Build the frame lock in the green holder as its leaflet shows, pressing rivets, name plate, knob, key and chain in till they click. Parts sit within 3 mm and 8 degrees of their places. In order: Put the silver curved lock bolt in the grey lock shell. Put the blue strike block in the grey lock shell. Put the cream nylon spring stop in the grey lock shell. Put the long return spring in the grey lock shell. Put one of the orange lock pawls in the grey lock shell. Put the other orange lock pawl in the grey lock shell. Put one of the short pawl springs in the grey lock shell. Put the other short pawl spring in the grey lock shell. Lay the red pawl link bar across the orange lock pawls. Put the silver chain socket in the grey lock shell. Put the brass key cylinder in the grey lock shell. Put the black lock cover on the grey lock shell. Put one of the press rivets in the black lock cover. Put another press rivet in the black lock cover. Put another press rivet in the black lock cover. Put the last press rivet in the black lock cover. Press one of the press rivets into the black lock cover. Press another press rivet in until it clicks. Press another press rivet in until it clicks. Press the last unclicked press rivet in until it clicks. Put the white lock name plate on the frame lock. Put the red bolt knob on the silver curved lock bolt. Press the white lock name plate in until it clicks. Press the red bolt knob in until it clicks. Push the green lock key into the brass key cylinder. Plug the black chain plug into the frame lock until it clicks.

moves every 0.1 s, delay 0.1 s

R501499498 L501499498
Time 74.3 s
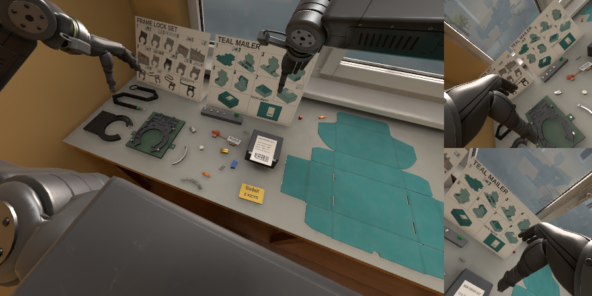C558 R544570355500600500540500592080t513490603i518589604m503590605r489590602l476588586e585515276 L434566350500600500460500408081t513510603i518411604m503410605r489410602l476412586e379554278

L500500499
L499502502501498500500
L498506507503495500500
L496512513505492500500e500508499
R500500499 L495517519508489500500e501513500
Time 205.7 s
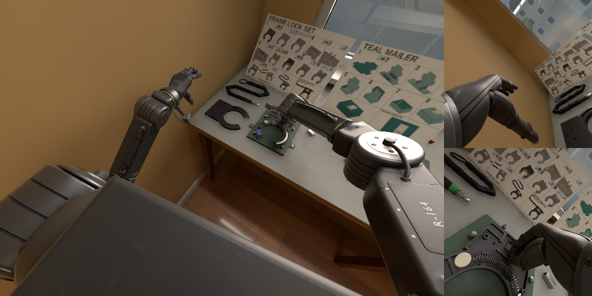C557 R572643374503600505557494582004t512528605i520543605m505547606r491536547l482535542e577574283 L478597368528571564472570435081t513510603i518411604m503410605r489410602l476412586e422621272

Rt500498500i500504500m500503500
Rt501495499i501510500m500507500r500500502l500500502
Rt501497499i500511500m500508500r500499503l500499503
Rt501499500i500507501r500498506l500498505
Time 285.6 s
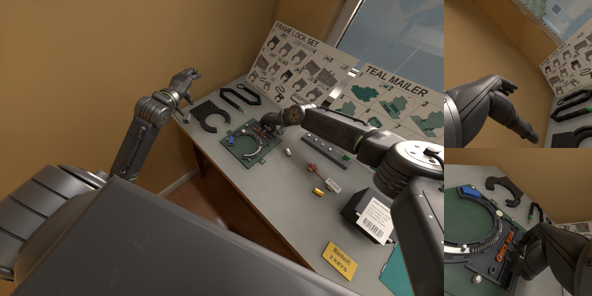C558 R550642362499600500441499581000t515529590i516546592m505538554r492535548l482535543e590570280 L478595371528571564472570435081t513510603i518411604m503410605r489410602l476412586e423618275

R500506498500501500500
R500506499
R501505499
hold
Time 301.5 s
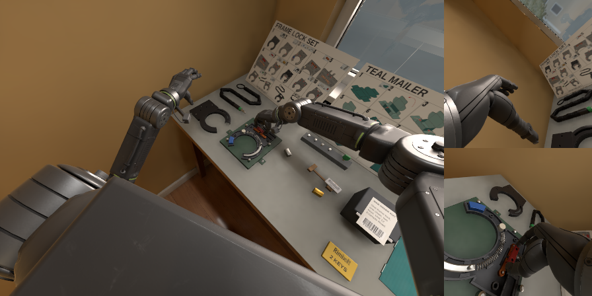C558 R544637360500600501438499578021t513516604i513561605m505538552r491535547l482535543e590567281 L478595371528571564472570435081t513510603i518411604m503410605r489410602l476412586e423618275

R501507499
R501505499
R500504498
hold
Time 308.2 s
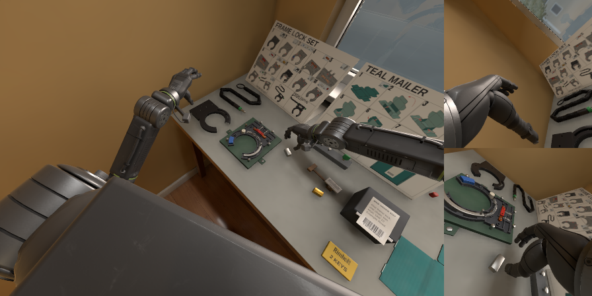C558 R572635340500600501470499595043t513513605i520570606m505569605r491534555l482533549e615557261 L478594371528571564472570435081t513510603i518411604m503410605r489410602l476412586e422618276

R504507494500503500500
R502503497
hold
hold
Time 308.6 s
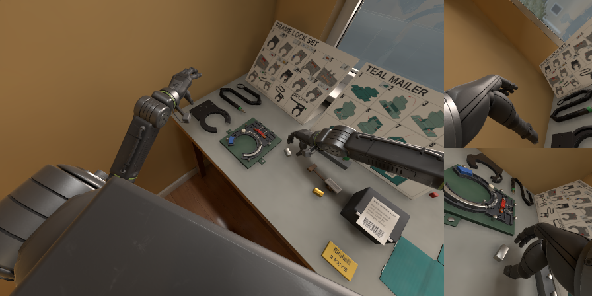C558 R575638338500600501474499597046t513510605i520569606m505569605r492534556l482533550e616560258 L478594371528571564472570435081t513510603i518411604m503410605r489410602l476412586e422618275

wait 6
R499500499
hold
hold
hold
R500499499
hold
hold
hold
hold
R495502499
R491505499
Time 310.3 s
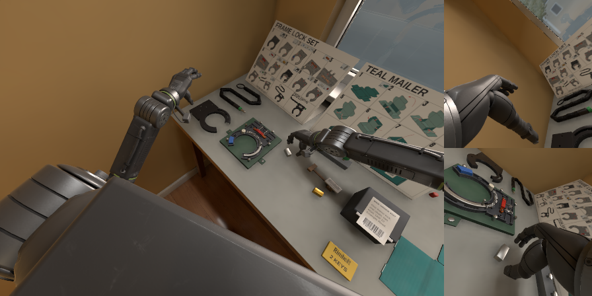C558 R574638338500600500475499597046t513510605i520569606m505569605r492534556l482533550e616560258 L478594371528571564472570435081t513510603i518411604m503410605r489410602l476412586e422618275

R488510499
R489513499
R492513499499500500500e493506508
R496509499
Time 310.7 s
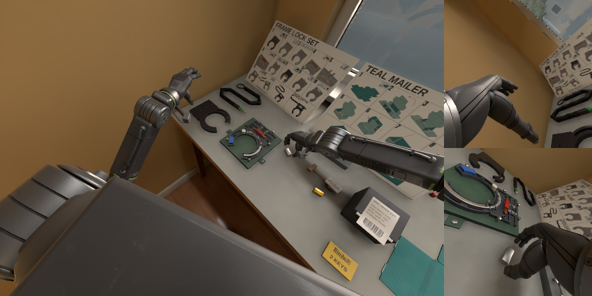C558 R571641338500600500475500597046t513510605i520569606m505569605r492534556l482533550e615563259 L478594371528571564472570435081t513510603i518411604m503410605r489410602l476412586e422618275

R499505499
hold
hold
hold
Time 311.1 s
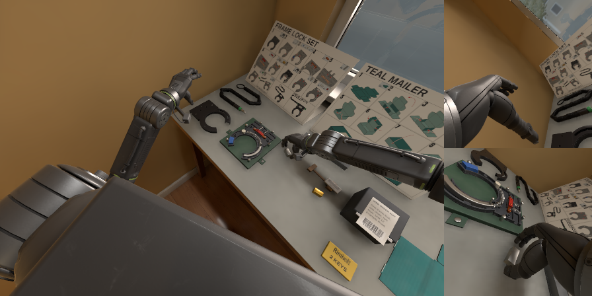C558 R571644338500600499474500597046t513510605i520569606m505569605r492534556l482533550e614564261 L478595371528571564472570435081t513510603i518411604m503410605r489410602l476412586e422618275

Rt500503500i500497500m500497500
Rt500505500i500495500m500495500
Rt500505500m500495500
Rt500505500i500495500m500495500
Rt500504500i500494500m500495500
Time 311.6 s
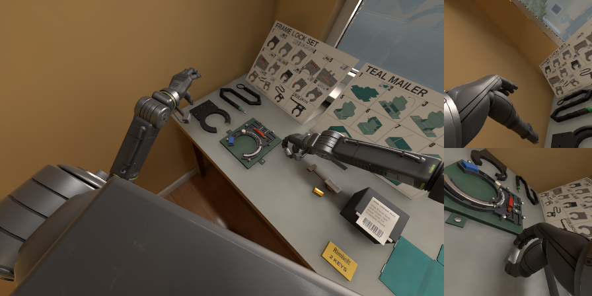C558 R571644338500600499475500597037t513514605i520565606m505564605r492534556l482533550e613564261 L478595371528571564472570435081t513510603i518411604m503410605r489410602l476412586e422618275

Rt500504500i500494500m500495500
Rt500504500i500494500m500495500
Rt500501500m500495500
Rt500503499i500497499m500498499
Rt501511497i500495498m500496498r500500498l500500498
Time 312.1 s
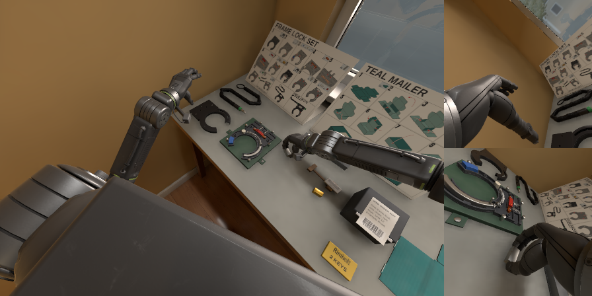C558 R571644338500600499475500597029t513516605i520558606m505559606r492534556l482533550e613564261 L478595371528571564472570435081t513510603i518411604m503410605r489410602l476412586e422618275

Rt501519496i499493498m500494498
Rt502520495i499492498m500492497r500500497
Ri499491498l501500498
Ri499490498m499491497r500500498
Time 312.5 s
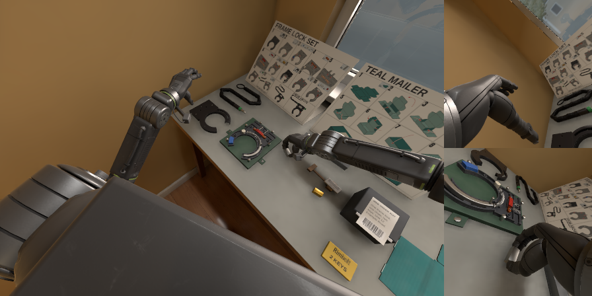C558 R571644338500600499475500597027t513519604i520558605m506558605r492534554l482533549e613564261 L478595371528571564472570435081t513510603i518411604m503410605r489410602l476412586e422618275

Rr500500498l501500498
Rr500500498l500500498
hold
Rr500500498l500500498
hold
R500498499
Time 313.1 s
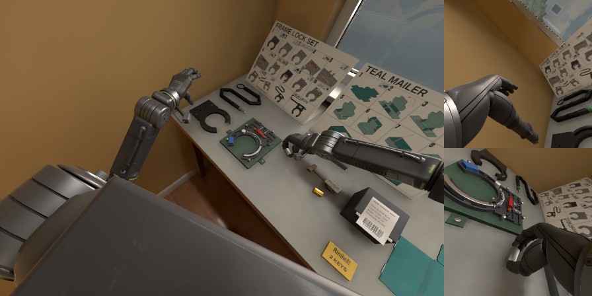C558 R571644338500600499474500597027t513519604i520558606m505558605r492533550l482533545e613564261 L478595371528571564472570435081t513510603i518411604m503410605r489410602l476412586e422618275

R500496499r500501498l500501499
R500494499
R499491499
R499489499
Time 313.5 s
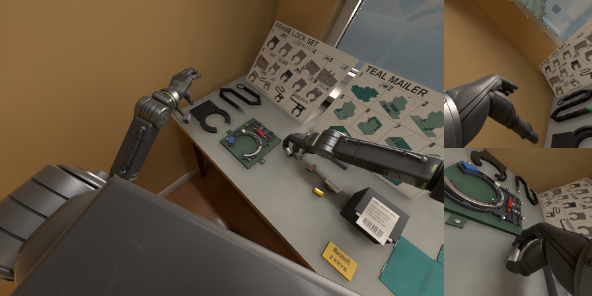C558 R571643338500600499474500597027t513519604i520558606m505558605r492534548l482534544e614563261 L478595371528571564472570435081t513510603i518411604m503410605r489410602l476412586e422618275

R500487499r500501499l500501499
R500487499
R500486499
R496483503500498500500
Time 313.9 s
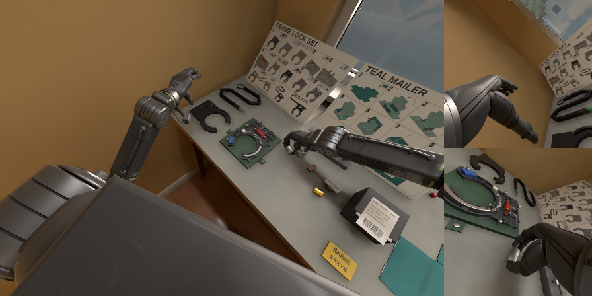C558 R570639338500600500475500597027t513519604i520558606m505558605r492535547l482535543e614561260 L478595371528571564472570435081t513510603i518411604m503410605r489410602l476412586e422618275

R492479508500495500500
R483480518500492500500i498490497r499501499
R475484529500489500500
R468490538500487500500e468493536
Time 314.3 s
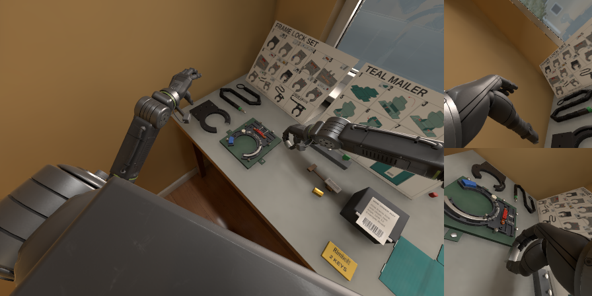C558 R567633342500600499469501595027t513519604i520558605m505558605r491535547l482535543e613557262 L478595371528571564472570435081t513510603i518411604m503410605r489410602l476412586e422618275

R464494543501486500500e462501538
R463497544501486500500e457510538
R463498544501486500500
R464500542501487500500
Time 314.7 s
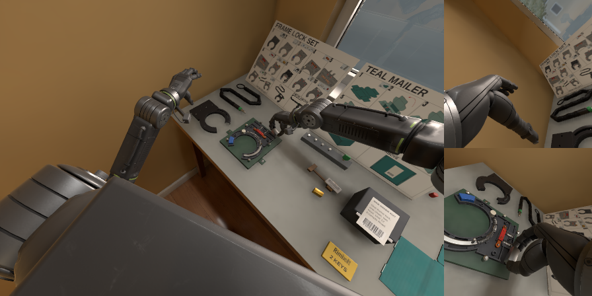C558 R556631356500600499454501589027t513519604i519558605m505558605r491536547l482535543e602557274 L478595371528571564472570435081t513510603i518411604m503410605r489410602l476412586e423618275

R467504538501488500500
R472509531501489500500
R479513524501491500500
R485515516501493500500
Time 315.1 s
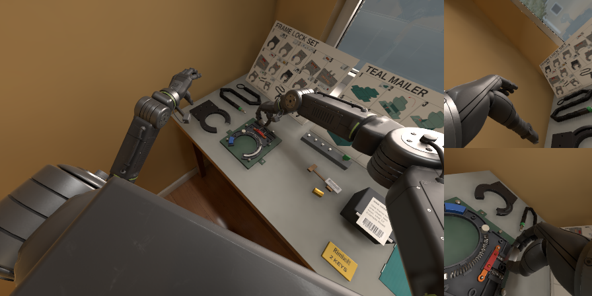C558 R545633369500600499442501581027t513519604i519558605m505558605r491536547l482535543e585565284 L478595371528571564472570435081t513510603i518411604m503410605r489410602l476412586e423618275

R491513510
R495509505500497500500
hold
hold
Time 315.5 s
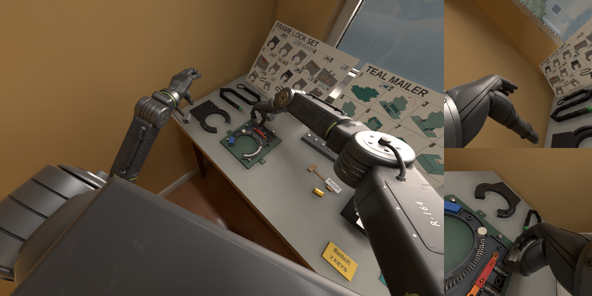C558 R542637373500600499437501578027t513519604i519558605m505558605r491536547l482535543e574572287 L478595371528571564472570435081t513510603i518411604m503410605r489410602l476412586e423618275

R500500498501500500500
hold
hold
Rt501518495
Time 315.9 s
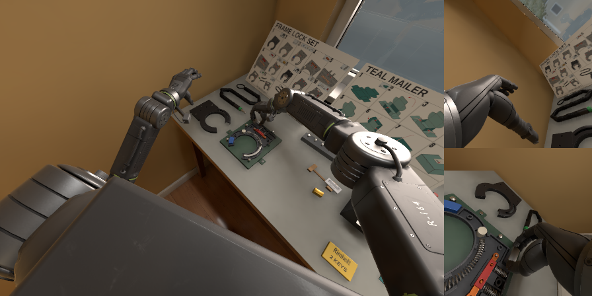C558 R541637373500600500437500578027t513519604i519558605m505558605r491536547l482535543e573572287 L478595371528571564472570435081t513510603i518411604m503410605r489410602l476412586e423618275

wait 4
R501498498
R501498497
hold
hold
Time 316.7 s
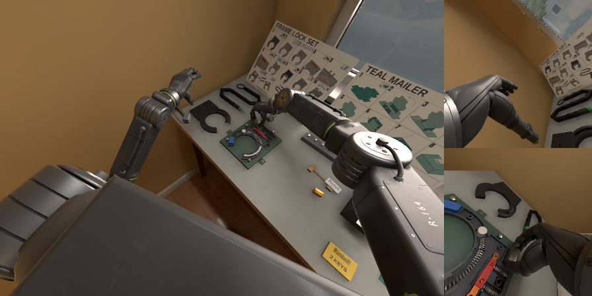C558 R542637373500600500437500578027t513518604i519558605m505558605r491536547l482535543e573572287 L478595371528571564472570435081t513510603i518411604m503410605r489410602l476412586e423618275

hold
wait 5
R500499498501500497500
R499499498501500494500t500518496i500490498
R499499498502500491500
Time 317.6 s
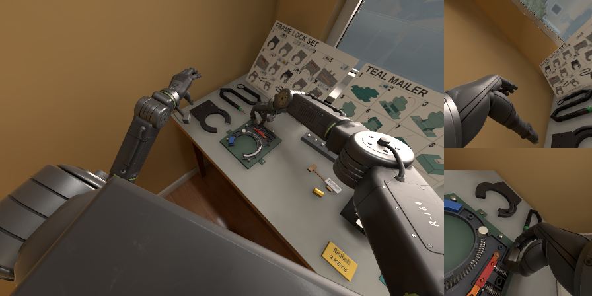C558 R542637373502600500437501578027t513518604i519558605m505558605r491536547l482535543e574572287 L478595371528571564472570435081t513510603i518411604m503410605r489410602l476412586e423618275

R498498498503500488500e499496502
R497499497503500486500
R497498497504499485500e498498501
R498498497504499486500
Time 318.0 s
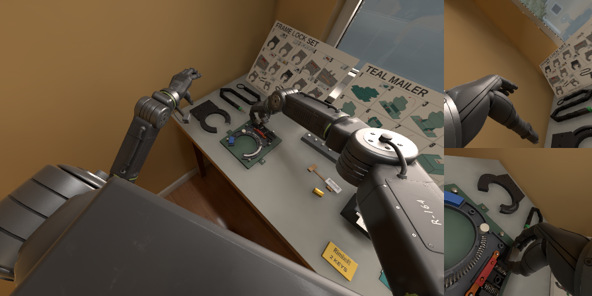C558 R541637372515599503438508578027t511518604i520557606m505558605r491536547l482535543e574570287 L478595371528571564472570435081t513510603i518411604m503410605r489410602l476412586e423618275

R498498498503499488500t503519495
R499499498502499491500e495501501
R499500498501499493500
R499502498
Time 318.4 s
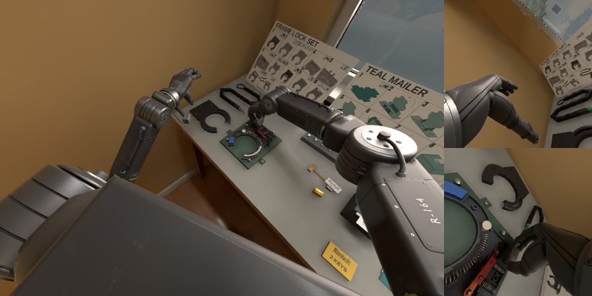C558 R541637372528596506438513577027t511518604i520557606m505558605r491536547l482535543e573569288 L478595371528571564472570435081t513510603i518411604m503410605r489410602l476412586e423618275

R499504498e495509499
R500504499e495511498
R500502500501500500500e496510498
R499501500502500501500e500508496
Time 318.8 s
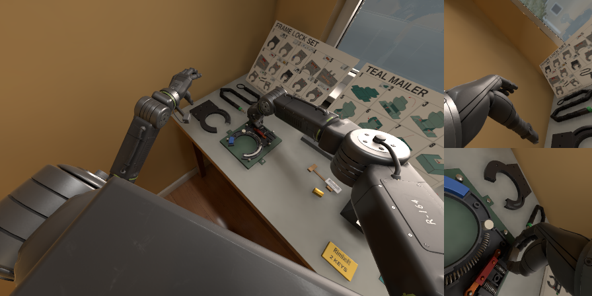C558 R541638372531595506438515577027t512518604i520557606m505558605r491536547l482535543e572571287 L478595371528571564472570435081t513510603i518411604m503410605r489410602l476412586e423618275

R499500499504500503500t504519495e506507496
R501500497508499506500
R503500496510498508500
R503500495508498507500
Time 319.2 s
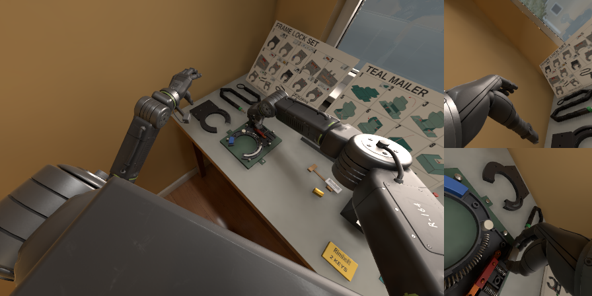C558 R541639373527596512437508577027t513518605i520557606m505558605r491536547l482535543e574573286 L478595371529571564472570435081t513510603i518411604m503410605r489410602l476412586e423618275

hold
R499500496
R499500496500500501500
R500500498496500505500
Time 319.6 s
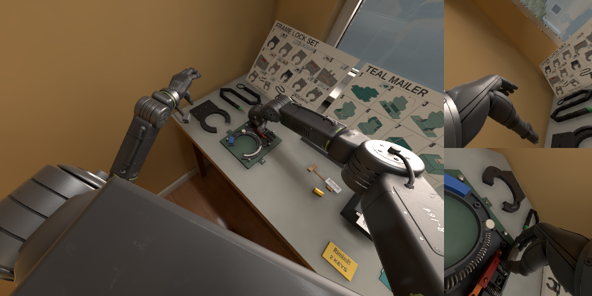C558 R541639372522596517436501577027t514518605i520558606m505558605r491536547l482535543e579575284 L478595371529571564472570435081t513510603i518411604m503410605r489410602l476412586e422618275

R502499500492500509500
R504499501489499513500
R504500501489499514500
R504501501490499512500t501518495i498490497
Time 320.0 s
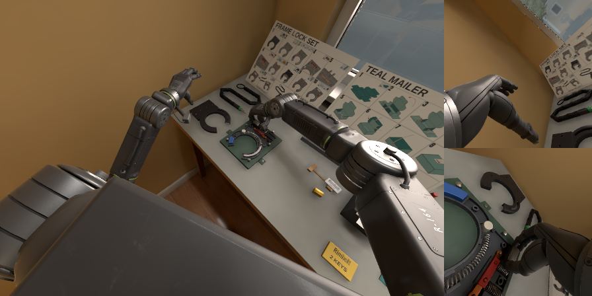C558 R541639372512599509436501576027t513518605i520558606m505558605r491536547l482535543e577576284 L478595371528571564472570435081t513510603i518411604m503410605r489410602l476412586e423618275

R503501500492499510500
R502501500
R501500499498500503500
hold
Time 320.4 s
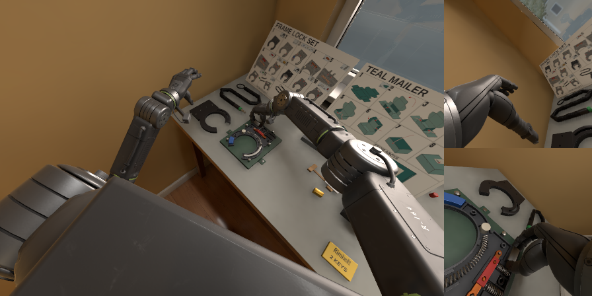C558 R542640373501600500434501576027t513518604i520558606m505558605r491536547l482535543e571577286 L478595371528571564472570435081t513510603i518411604m503410605r489410602l476412586e423618275

hold
hold
Rt500509498i500495499m500496499
Rt500499500i500499500m500499500
Ri500501500m500501500
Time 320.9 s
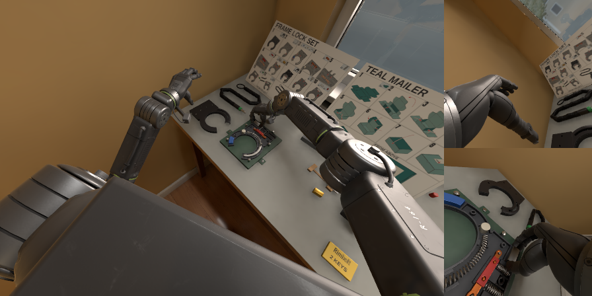C558 R542640373501600500435501576028t513517604i520558606m505558605r491536547l482535543e570577286 L478595371528571564472570435081t513510603i518411604m503410605r489410602l476412586e423618275

Rt500499500i500502500m500502500
Rt500499500i500503500m500503500
Rt500498500i500503500m500503500
Rt500497500i500503500m500503500
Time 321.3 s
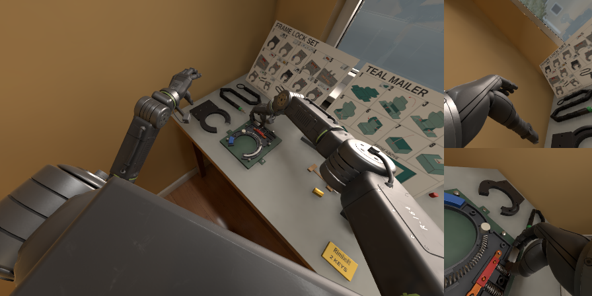C558 R542640373501600500435501576032t513515605i520560606m505560605r491536547l482535543e570577286 L478594371528571564472570435081t513510603i518411604m503410605r489410602l476412586e423618275

Rt500499500i500503500r500500501l500500501
Rr500500502l500498502
Rr500500502
R501498498l501499502
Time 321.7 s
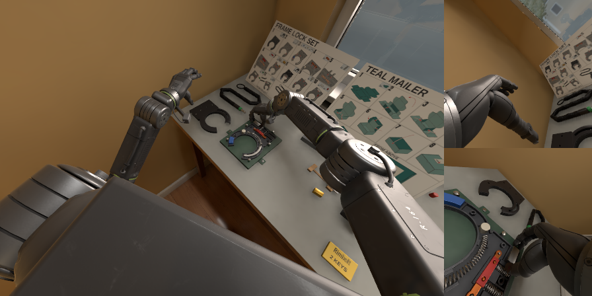C558 R542640373501600500435501576036t513514605i520564606m505563605r491536548l481534544e570577286 L478595371528571564472570435081t513510603i518411604m503410605r489410602l476412586e423618275

R501495498r500499501
R501490498
R501483498r500500502l500500501
R503479500t500501500r500500502l500500501
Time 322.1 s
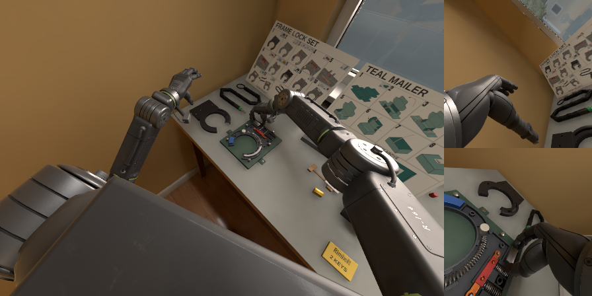C558 R542638373501600500435501576036t513514605i520564606m505563605r491535549l482534545e571577286 L478595371528571564472570435081t513510603i518411604m503410605r489410602l476412586e423618275

R507477504l500500501
R510480507r500500502l500500501
R511484508l500500501
R509491506r500500502l500500501
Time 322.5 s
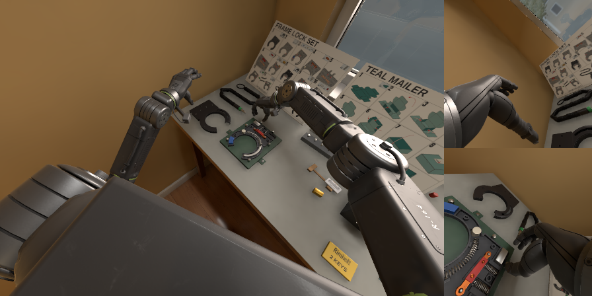C558 R544631375501600500435501576036t513515605i520564606m505563605r491535552l481534547e572574287 L478594371528571564472570435081t513510603i518411604m503410605r489410602l476412586e423618275

R506495503l500500501
Rr500500502l501500501
Rl501500501
hold
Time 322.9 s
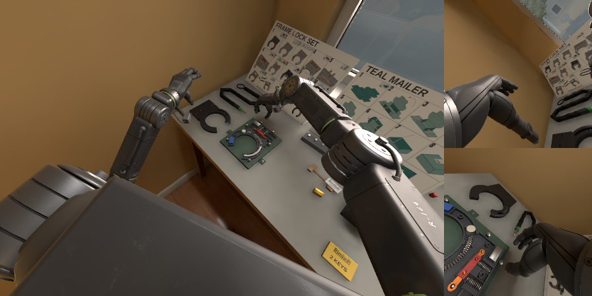C558 R546630376501600500435501576036t513515605i520564606m505563605r491535554l482534548e569572288 L478594371528571564472570435081t513510603i518411604m503410605r489410602l476412586e423618275

Rr500499501l500500501
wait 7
R505496490t500496500i500504500m500505500
R510493481t500495500i500505500m500506500e542500488
R518492469500499500500e560498478
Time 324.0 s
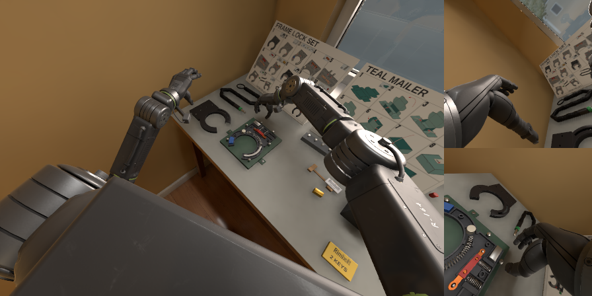C558 R546629375501600500435501576039t513514605i520566606m505565606r491534555l482534549e570572287 L478595371529571564472570435081t513510603i518411604m503410605r489410602l476412586e423618275

R524494458500498501500
R529498449
R531501444499497501500
R532502442499497501500
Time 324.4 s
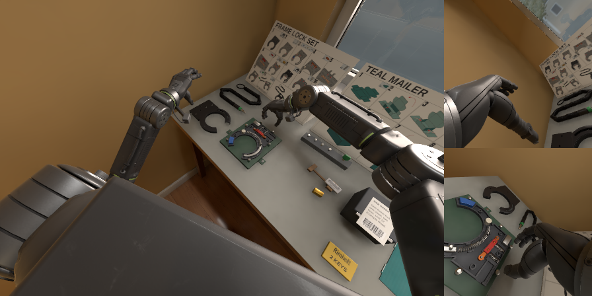C558 R554628363501600501434500575046t513510605i520569606m505569606r491534555l482534549e591572279 L478594371529571564472570435081t513510603i518411604m503410605r489410602l476412586e422618275

R533503442499497501500e549499454
R534503442
R534503442499497501500
R533503442
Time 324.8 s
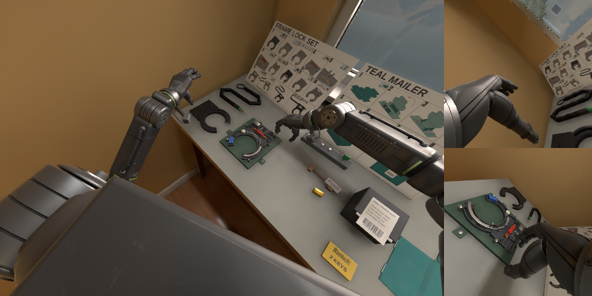C558 R565629344501600501432500573046t513510605i520569606m505569606r491534555l482534549e609572263 L478595371529571564472570435081t513510603i518411604m503410605r489410602l476412586e422618275

R533503442499497501500
R533502443
R533502443499497500500
R533503443e520490446
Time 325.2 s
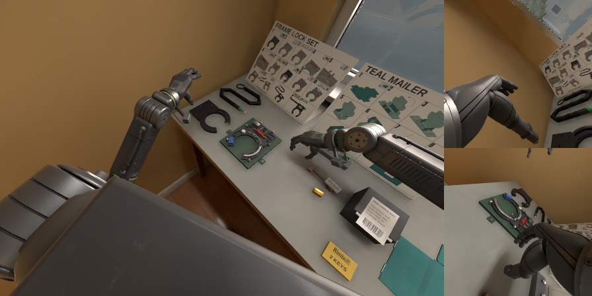C558 R576630325500600501430499571046t513510605i520569606m505569606r491534555l482534549e621571245 L478595371529571564472570435081t513510603i518411604m503410605r489410602l476412586e422618275

R533504443499497500500
R530507447
R527510453499498501500
R521515463499498501500
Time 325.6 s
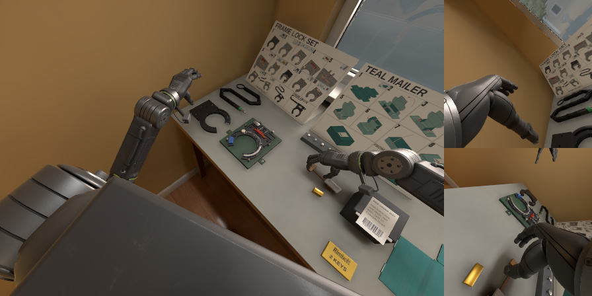C558 R587632307500600501428499569046t513510605i520569606m505569606r491534555l482534549e627568227 L478595371529571564472570435081t513510603i518411604m503410605r489410602l476412586e422618275

R516517472
R510516481499499500500
R506512488
R503507493
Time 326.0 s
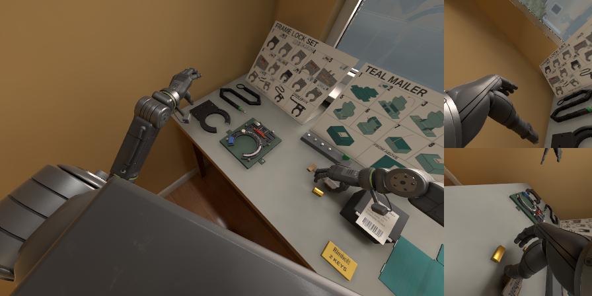C558 R592637299500600501427499568046t513510605i520569606m505569606r491534555l482534549e627567217 L478595372528571564472570435081t513510603i518411604m503410605r489410602l476412586e422618276

hold
hold
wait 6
R499500501
hold
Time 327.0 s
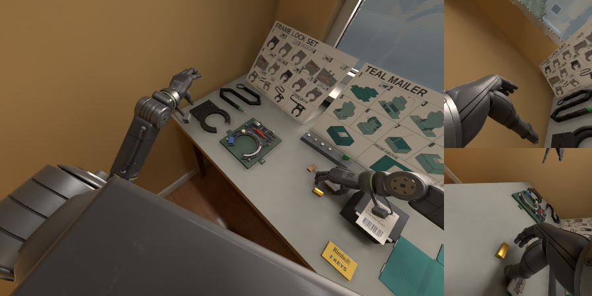C558 R593638297500600500427500568046t513510605i520569606m505569606r491534555l482534549e627568216 L478595372528571564472570435081t513510603i518411604m503410605r489410602l476412586e422618276

hold
hold
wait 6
R494502497500498500500
R490505495500496500500
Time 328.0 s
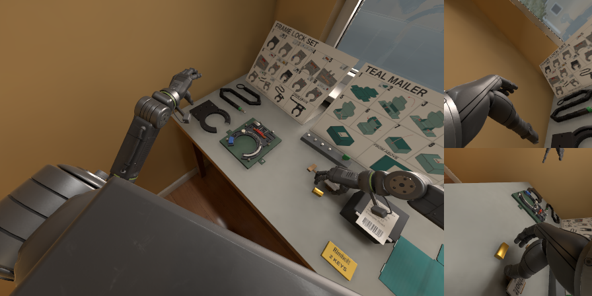C558 R592639298500600500427500568046t513510605i520569606m505569606r491534555l482534549e627568217 L478595372528571564472570435081t513510603i518411604m503410605r489410602l476412586e422618276

R487509493500495500500
R488513493500495500500
R491512495
R495510497
